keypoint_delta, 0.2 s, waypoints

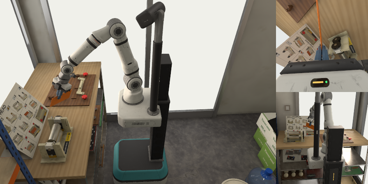R -507 885 1063, -39 91 -13, 83 29 -47, 2. Base. Camera 1099, 0 62 78, 100 -1 0

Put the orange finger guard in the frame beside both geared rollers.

R504485430534513495530507505 B500500500
